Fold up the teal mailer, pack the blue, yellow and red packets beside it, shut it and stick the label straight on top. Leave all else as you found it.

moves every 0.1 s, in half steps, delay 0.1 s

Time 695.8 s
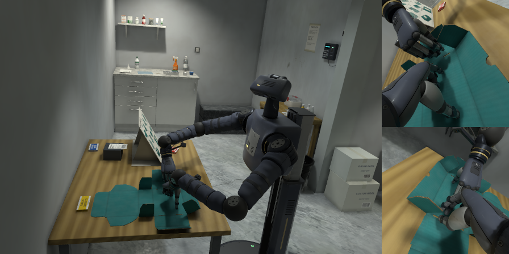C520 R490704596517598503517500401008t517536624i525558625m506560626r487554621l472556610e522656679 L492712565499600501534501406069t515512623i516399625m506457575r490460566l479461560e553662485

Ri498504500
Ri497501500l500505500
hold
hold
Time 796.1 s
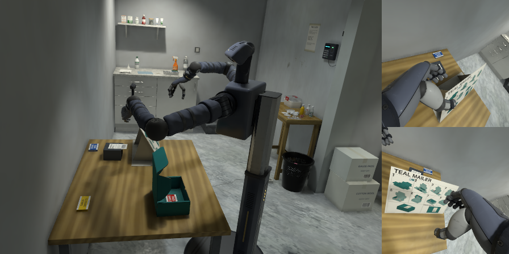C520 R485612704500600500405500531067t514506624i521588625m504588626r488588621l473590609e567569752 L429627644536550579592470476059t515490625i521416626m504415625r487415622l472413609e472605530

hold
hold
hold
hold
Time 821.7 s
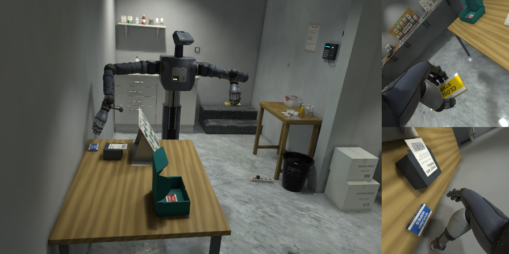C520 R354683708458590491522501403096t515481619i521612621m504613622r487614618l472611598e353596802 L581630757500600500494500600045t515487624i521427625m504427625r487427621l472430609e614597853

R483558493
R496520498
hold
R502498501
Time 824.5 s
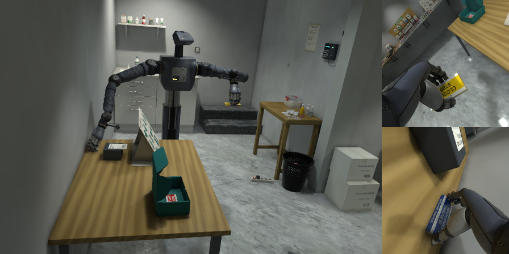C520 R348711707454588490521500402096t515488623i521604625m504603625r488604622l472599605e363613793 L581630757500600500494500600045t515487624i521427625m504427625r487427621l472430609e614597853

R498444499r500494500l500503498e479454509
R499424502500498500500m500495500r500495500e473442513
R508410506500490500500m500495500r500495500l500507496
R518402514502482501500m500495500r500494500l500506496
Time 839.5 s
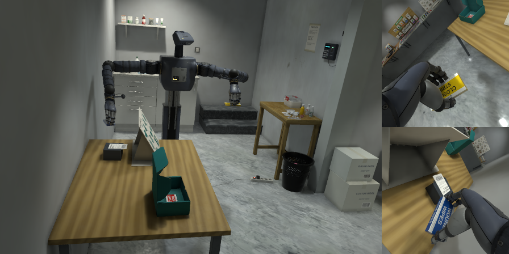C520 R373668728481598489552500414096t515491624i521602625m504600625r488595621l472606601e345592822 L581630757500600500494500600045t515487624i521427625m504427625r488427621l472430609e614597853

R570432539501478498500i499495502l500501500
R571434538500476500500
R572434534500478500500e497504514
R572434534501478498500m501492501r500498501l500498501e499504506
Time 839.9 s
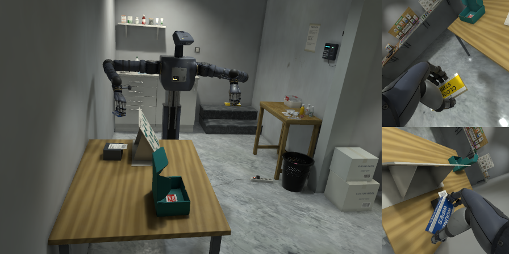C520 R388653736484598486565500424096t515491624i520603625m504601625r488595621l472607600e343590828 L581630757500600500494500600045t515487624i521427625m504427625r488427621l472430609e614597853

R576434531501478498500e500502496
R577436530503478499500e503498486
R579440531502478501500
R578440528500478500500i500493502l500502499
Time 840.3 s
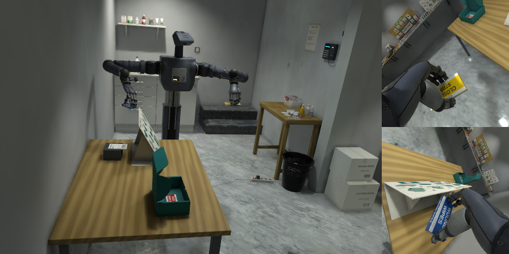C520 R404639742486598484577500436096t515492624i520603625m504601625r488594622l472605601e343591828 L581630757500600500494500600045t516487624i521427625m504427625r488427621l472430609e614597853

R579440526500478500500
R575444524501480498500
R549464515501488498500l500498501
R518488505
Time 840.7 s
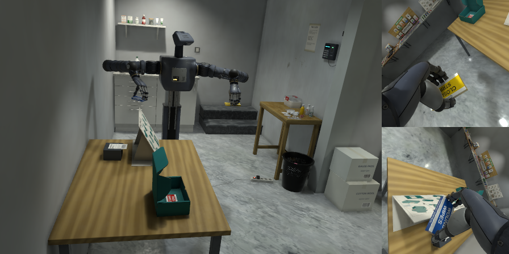C520 R420627748489598482585500448096t515492624i520603625m504601625r488594622l472607601e345590821 L581630757500600500494500600045t516487624i521427625m504427625r488427621l472430609e614597853

hold
Ri500493502l500501499
hold
hold
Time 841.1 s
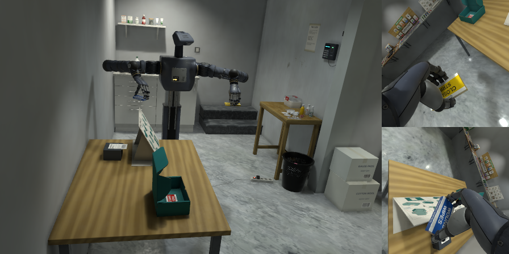C520 R421627748489598482586500448096t515491624i521603625m504601625r488594622l472605601e345590819 L581630757500600500494500600045t516487624i521427625m504427625r488427621l472430609e614597853

hold
R501500498
hold
hold
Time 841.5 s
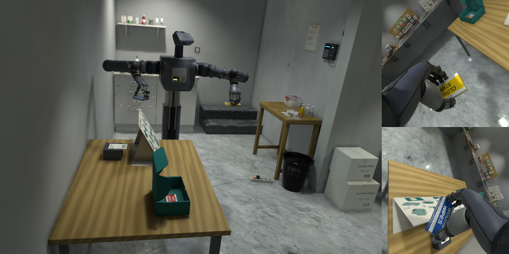C520 R421627748489598482586500448096t515491624i521603625m504601625r488594622l472606601e345590819 L581630757500600500494500600045t515487624i521427625m504427625r488427621l472430609e614597853

hold
B500500501
B500500506
B501500514
B502500523
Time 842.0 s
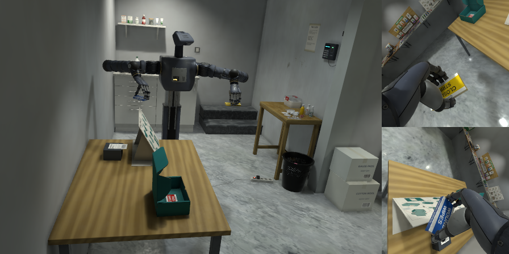C520 R422627747490598482586500449096t515491624i521603625m504601625r488594622l472606601e346590818 L582630758500600500493500600045t516487624i521427625m504427625r488427621l472430609e614597853

L504500502 B502500531
R504500500 B502500538
B503500544
R502500501500498500500 B503500550
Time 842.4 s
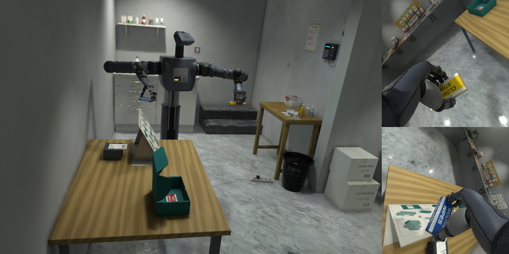C520 R435627742491598481591500458096t515491624i521603625m504601625r488594622l472606601e351590807 L593630768500600500483500599045t516487624i521427625m504427625r488427621l472430609e615597865

B503500556
L502500501 B504500562
B504500567
R502498501 B504500572
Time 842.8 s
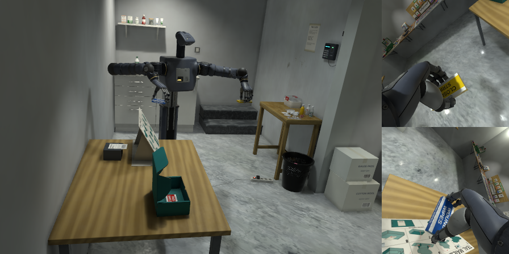C520 R459627735495598480597500474096t515491624i521603625m504601625r488594622l472606601e364590786 L610630789500600500467500594045t516487624i521427625m504427625r488427621l472430609e615597887

B505500576
B505500579
B505500582
R502500501 L499500502 B505500584
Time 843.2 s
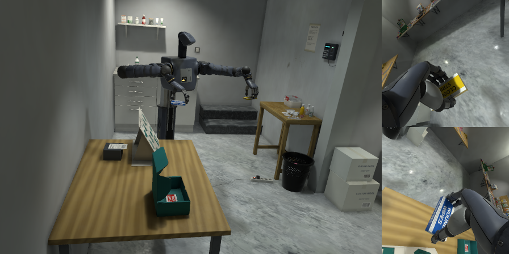C520 R492627734499598479600500497096t515491624i521603625m504601625r488594622l472606601e387590762 L627630820500600500446500584045t516487624i521427625m504427625r488427621l472430609e610597916

B506500586
B505500586
B505500586
B505500585
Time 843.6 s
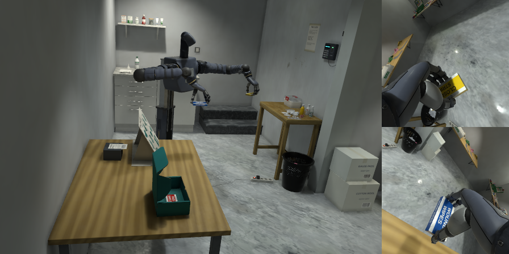C520 R527627741505598480598500522096t515491624i521603625m504601625r488594622l472606601e419589742 L637630858500600500427500568045t516487624i521427625m504427625r488427621l472430609e596597946

B506500584
B505500582
B505500579
B505500575
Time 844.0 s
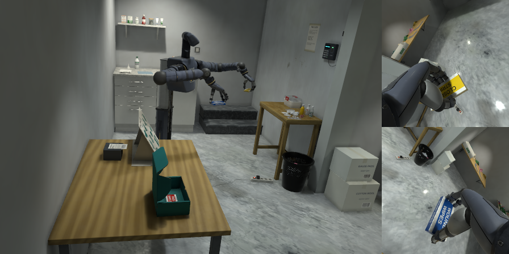C520 R559627755509598482589500545096t515491624i521603625m504601625r488594622l472606601e454589730 L637630896500600500412500548045t516487624i521427625m504427625r488427621l472430609e576597972

B505500570
R498500499 B504500566
Rt500515503i500494502m499492501 B504500561
B504500555
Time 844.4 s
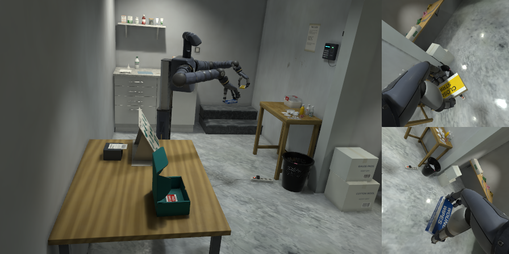C520 R582627774513598484578500562096t515491624i521603625m504601625r488594622l472606601e486590727 L629630927500600500404500529045t516487624i521427625m504427625r488427621l472430609e553597989

R498498499 L501500498 B503500548
B502500541
R497500496 B502500534
L499498497 B502500526
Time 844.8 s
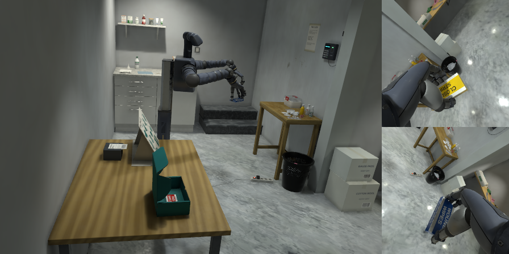C520 R595627788515598486569500573096t515491624i521602625m503600626r488593622l472606601e507590729 L621630946500600500401500516045t516487624i521427625m504427625r488427621l472430609e536597998

L499498497 B502500519
B501500512
L501500498
R498498499 B502500499
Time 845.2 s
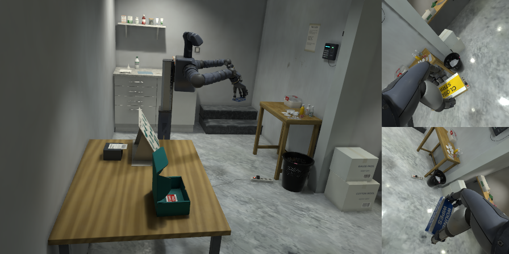C520 R600627794516598487565500576096t515491624i521602625m503600626r488593622l472606601e516590731 L618630953500600500401500511045t516487624i521427625m504427625r488427621l472430609e529597999

B505500494
B509500491
B512500489
B515500487
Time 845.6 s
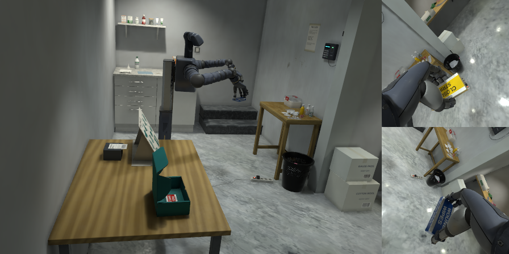C520 R600627792516598486566500575096t515491624i521602625m503600626r488593622l472606601e516590731 L622630950500600500401500513045t516487624i521427625m504427625r488427621l472430609e533597999

Lt500488499r499501500 B519500484
B522500481
B525499478
R501502498500502500500 L504500497 B529499474
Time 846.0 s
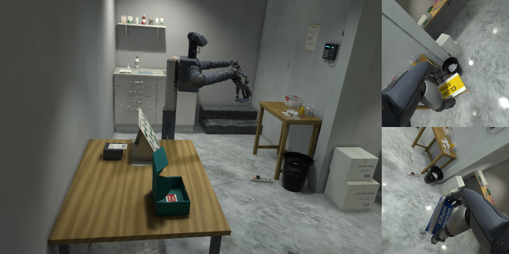C520 R605627786515598486570500571096t515491624i521602625m503600626r488593622l472606601e518590730 L634630944500600500402500518045t515487624i521427625m504427625r487427621l472430609e547597999

Rt499516503r500500499 B532499472
B535499471
B538499467
Rm501492500r500501500 B541499464
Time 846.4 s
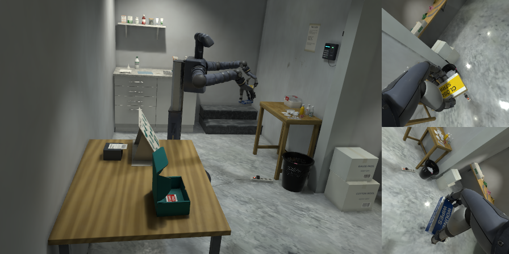C520 R611627776514598484577500564096t515491624i521602625m503600626r488594621l472606601e519590728 L655630930500600500403500526045t515487624i521427625m504427625r487427621l472430609e571597993

R501500498 B544499461
B546498458
B549498455
B552498454
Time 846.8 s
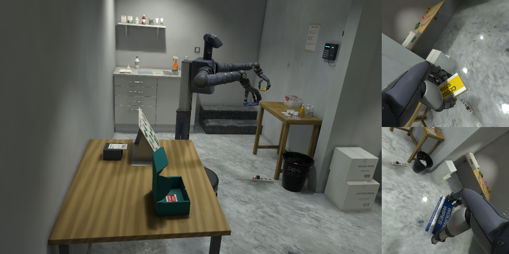C520 R618627762511598483584500554096t515491624i521602625m504600626r488594621l472606601e521590725 L680630910500600500407500538045t515487624i521427625m504427625r487427621l472430609e603597983

L499500497 B555498452
L501500498 B557497449
B559497446
B561497446
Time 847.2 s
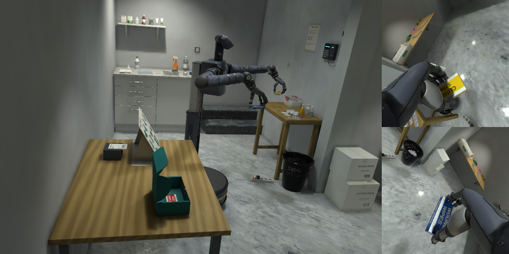C520 R625627743509598481591500541096t515491624i521602625m504600626r488595621l472606601e523590721 L708630880500600500414500551045t515487624i521427625m504427625r487427621l472430609e642597964

B563496444
B565496442
B567496441
B569496441
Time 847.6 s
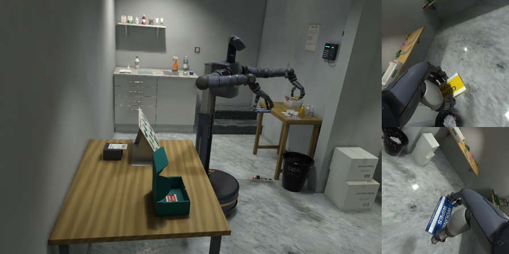C520 R629627720505598480597500525096t515491624i521602625m504600626r488595621l472606601e524590716 L734630842500600500424500565045t515487624i521427625m504427625r487427621l472430609e683597935

B571496438
B572495436
B573495435
R496500498t501516503m500492500 B574495435
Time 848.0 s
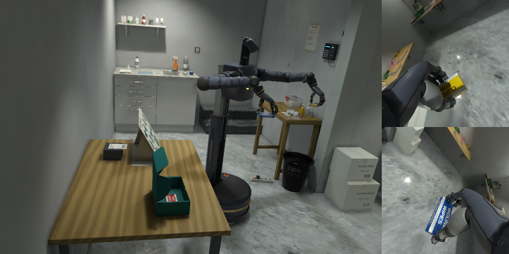C520 R629627695501598479600500506096t515491624i521602625m504600626r488595621l472606601e526590711 L755630794500600500438500578045t515487624i521427625m504427625r487427621l472430609e722597897

B575495435
B576495433
B577495433
B577495432
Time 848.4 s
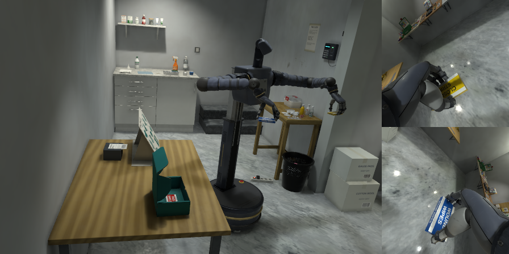C520 R623627669497598479599500487096t515491624i521602625m504600625r488595621l472606601e525590705 L767630740500600500454500589045t515487624i521427625m504427625r487427621l472430609e755597848

B578494431
L496498498 B578494431
B578494432
B578495433
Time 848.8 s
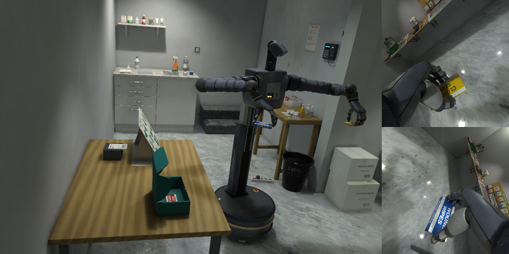C520 R612627643493598480594500466096t515491624i521602625m504600625r488595621l472606601e524590699 L767630682500600500474500597045t515487624i521427625m504427625r487427621l472430609e778597790

B578495434
B577495434
B576495433
B576495435
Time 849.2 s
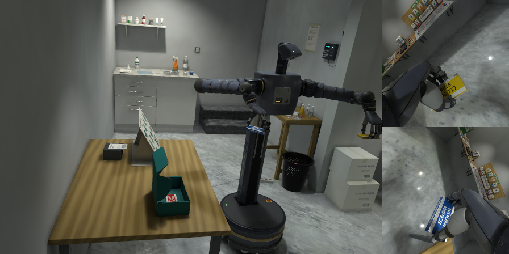C520 R596627620489598482585500447096t515491624i521602625m504600625r488595621l472606601e521590693 L756630627500600500495500600045t515487624i521427625m504427625r487427621l472430609e789597730

B575495435
B574495436
B573495438
B573496440
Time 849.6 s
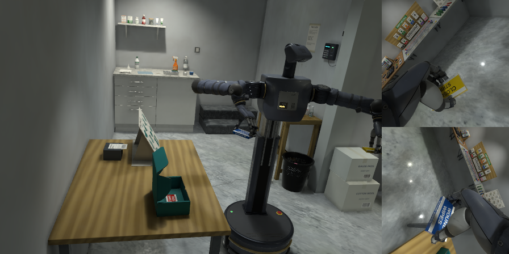C520 R576627602486598485572500431096t515491624i521602625m504600625r488595621l472606601e518590688 L734630576500600500515500599045t515487624i521427625m504427625r487427621l472430609e787597670

B571496441
B569496441
B567496442
L498498504t499488499r501502500 B566496445
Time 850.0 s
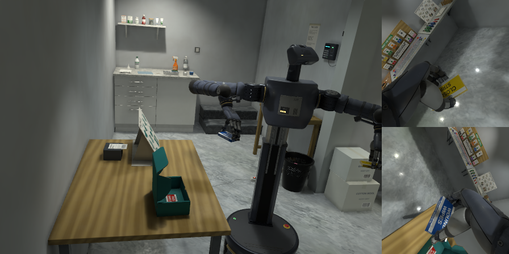C520 R554627588483598488558500419096t515491624i521602625m504600625r488595621l472606601e513590684 L705630533500600500533500594045t515487624i521427625m504427625r487427621l472430609e775597615

B564497446
Rt499516503i500495501 B562497448
B559497450
B557497451
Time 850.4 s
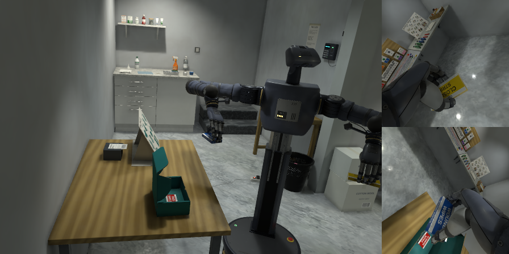C520 R533627579481598491544500410096t515491624i521602625m504600625r488595621l472606601e509590681 L672630500500600500549500587045t515487625i521427625m504427625r488427622l472430609e754597568

B555498454
B553498456
B550498458
R500500500 B547498459
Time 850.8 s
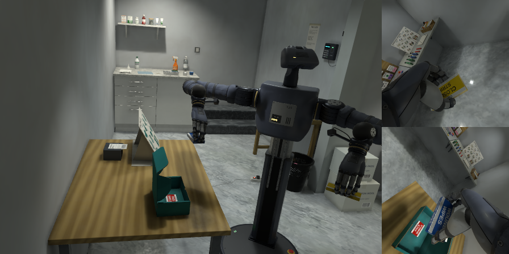C520 R514627575480598494530500405096t515491624i521602625m504600625r488594621l472606601e505590679 L640630477500600500561500579045t515487625i521427625m504427625r488427622l472430609e731597531

B545498463
L503498504 B542499465
B539499468
B536499470
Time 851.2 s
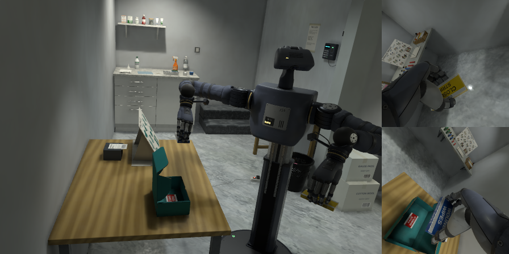C520 R498627574480598496519500402096t515491624i521602625m504600625r488595621l472606601e501590678 L612630461500600500570500572045t515487625i521427625m504427625r488427622l472430609e707597504

B533499472
B530499476
B526500479
B523500482
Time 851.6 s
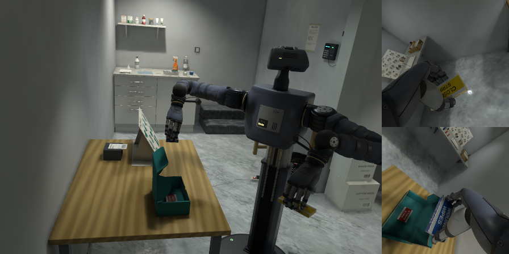C520 R486627574479598498510500401096t515491624i521602625m504600625r488594621l472606601e498590678 L590630452500600500576500565045t515487625i521427625m504427625r488427622l472430609e688597486

R504498500 L504498500 B520500483
B517500484
B513500488
B510500490
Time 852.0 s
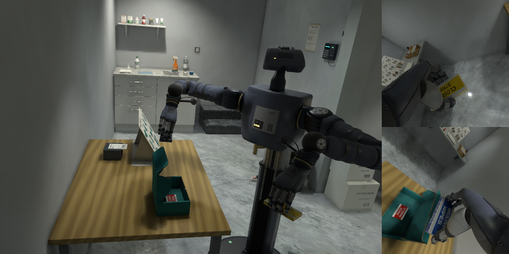C520 R480627574479598499506500400096t515491624i521602625m504600625r488594621l472606601e496590677 L578630447500600500579500562045t515487625i521427625m504427625r488427622l472430609e676597476

Lt501487499 B507500493
B503500495
B500500491
B500500476
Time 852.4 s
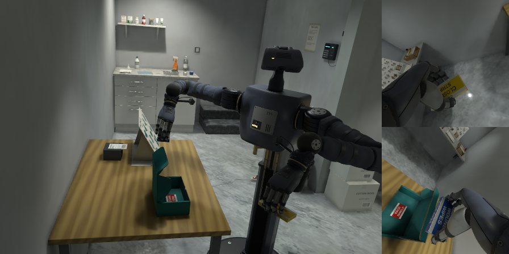C520 R478627574479598499504500400096t515491624i521602625m504600625r488595621l472606601e495590677 L574630446500600500579500561045t516487625i521427625m504427625r488427622l472430609e672597472

Rt501516503i499497501m500493501 L500498504 B500500457
R495502504 L494500503 B500500444
B500500439
R498500504 B500500443
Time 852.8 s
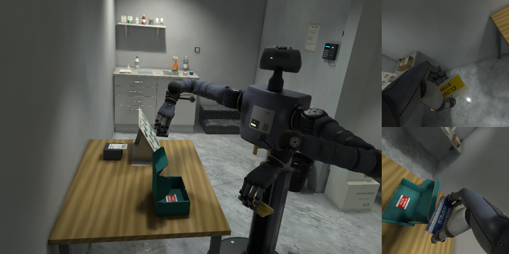C520 R476627592479598502491500400096t516492624i520603625m504601626r488595621l472606601e504590689 L555630452500600500587500550045t516487625i521427625m504427625r488427622l472430609e658597467

Ri500494502m500491500 L502498501 B500500455
B499500474
R503498495 L506500497
hold
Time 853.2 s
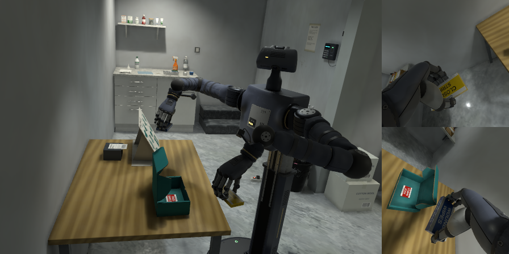C520 R475627608480598504480500402096t516492624i520603625m504601626r488595621l472606601e517590703 L538630460500600500592500540045t516487625i521427625m504427625r488427622l472430609e639597462

Rt498515503
hold
hold
hold
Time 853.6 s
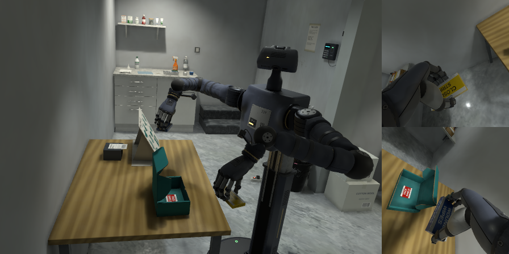C520 R476627607480598504480500402096t515491624i520603625m504601626r488595621l472606601e517590703 L539630460500600500592500540045t516487625i521427625m504427625r488427622l472430609e640597462

hold
hold
R516464486500496500500 Lt499488499m500503500
R533440472500492500500
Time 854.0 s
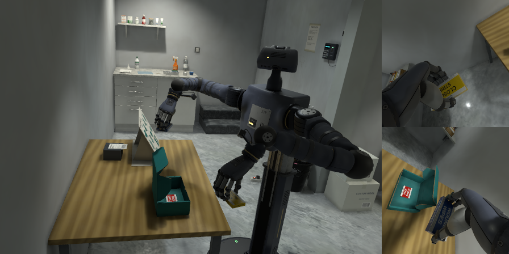C520 R476627607480598504481500402096t515491624i520603625m504601626r488595621l472606601e517590702 L539630460500600500592500540045t516487625i521427625m504427625r488427622l472430609e640597462

R549476456500490500500
R557536444500488500500
R558574442500488500500
R551588448500490500500
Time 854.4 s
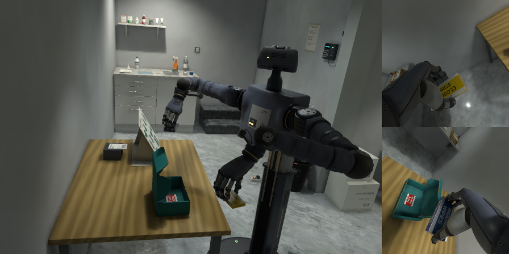C520 R486626597479598502489500401096t515491624i520603625m504601626r488595621l472606601e512589698 L539630460500600500592500540045t515487625i521427625m504427625r488427622l472430609e640597462

R544594451500490500500
R540594451500488500500
R534596453498488499500e464522458
R529598454498490499500
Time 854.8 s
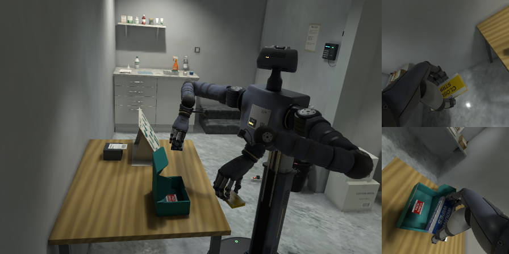C520 R496646586479598501497500400096t515491624i520603625m504601626r488595621l472606601e504592691 L539630460500600500592500540045t515487625i521427625m504427625r488427622l472430609e640597462

R523600453500490500500
R518602453500488500500
R507602454499488502500
R494600456499490502500
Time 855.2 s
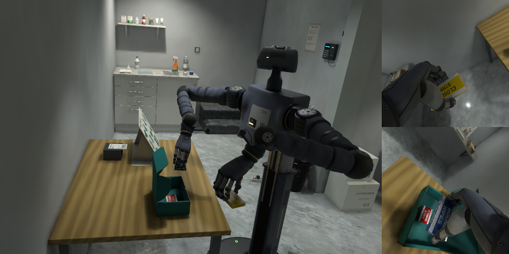C520 R500668576480598499505500400096t515491624i520603625m504601626r488595621l472606601e497600679 L539630460500600500592500540045t515487625i521427625m504427625r488427622l472430609e640597462

R469592456499490502500e480536444
R453580461500490500500
R463546476
R487516491
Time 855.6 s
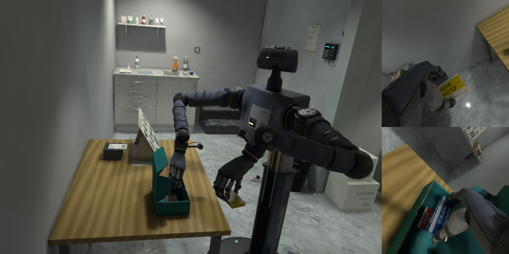C520 R494686567479598498512501401096t515491624i520603625m504601626r488595621l472606601e492608667 L539630460500600500592500540045t515487625i521427625m504427625r488427622l472430609e640597462

R498498499497500501500
R501496503
hold
hold
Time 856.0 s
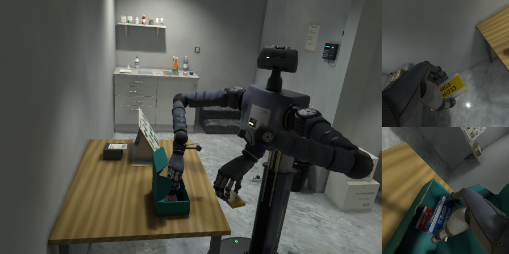C520 R493687567479598497512500401096t515491624i520603625m504601626r488595621l472606601e492609665 L539630460500600500592500540045t515487625i521427625m504427625r488427622l472430609e640597462

hold
R494532499
R488562498501498498500
R489578499
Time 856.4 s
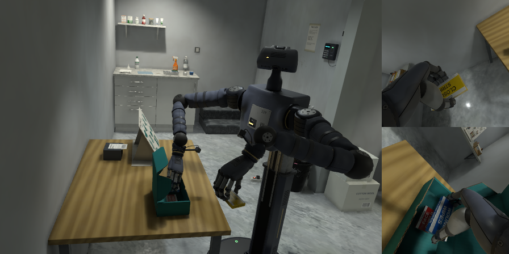C520 R492691567480598497512500401096t515491624i520603625m504601626r488595621l472606601e492610665 L539630460500600500592500540045t515487625i521427625m504427625r488427622l472430609e640597462

R494574499
R500560500
R502536501
R500516500
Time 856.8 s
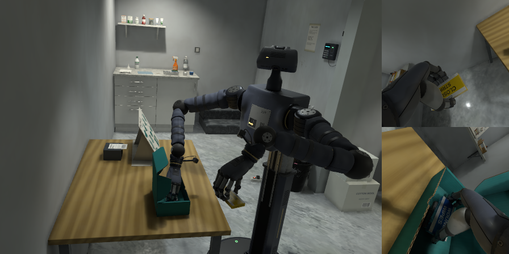C520 R491705566480598498513500401096t515491624i520603625m504601626r488595621l472606601e493618661 L539630460500600500592500540045t515487625i521427625m504427625r488427622l472430609e640597462

hold
Lt501487498m500504498r499502499
hold
Rt500511502i500496501m500494500
